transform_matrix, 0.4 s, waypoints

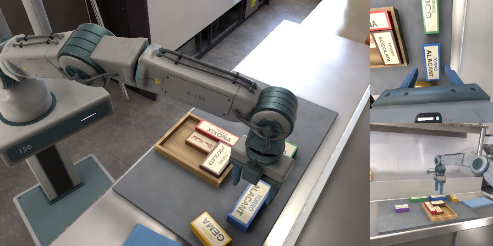R 710 264 85, 0 -2 -100, 97 25 0, 69. Camera 911 -83 680, -54 44 -72, 64 77 -1
matrix: -0.253 0.967 -0.001 0.710 0.967 0.253 -0.016 0.264 -0.015 -0.005 -1.000 0.085; gripper: 0.069

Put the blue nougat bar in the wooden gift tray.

matrix: -0.245 0.970 0.005 0.713 0.969 0.245 -0.016 0.265 -0.017 0.001 -1.000 0.044
